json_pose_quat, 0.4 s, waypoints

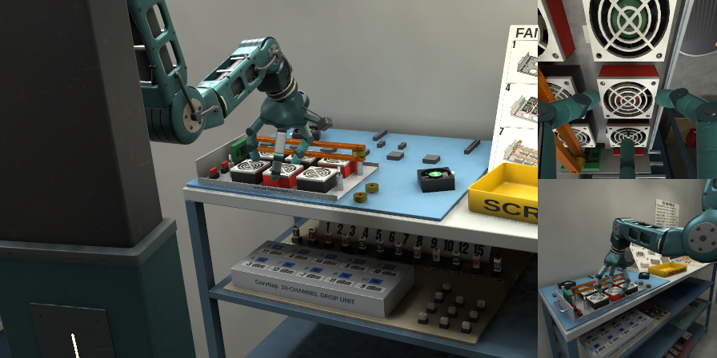R 472 -61 934, 6 27 -96, -74 66 14, 73, tips 0 -43 152, 38 22 153, -41 24 153. Base. Camera -895 -581 1444, 87 34 -35, 33 -94 -11
{"arm": {"position": [0.472, -0.061, 0.934], "rotation": [0.082, -0.395, 0.908, 0.112], "gripper": 0.073, "thumb": [0.000, -0.043, 0.152], "index": [0.038, 0.022, 0.153], "middle": [-0.041, 0.024, 0.153]}, "base": [0.000, 0.000, 0.000]}

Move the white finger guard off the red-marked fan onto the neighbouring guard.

{"arm": {"position": [0.471, -0.061, 0.936], "gripper": 0.057, "thumb": [0.000, -0.040, 0.153], "index": [0.033, 0.019, 0.153]}}
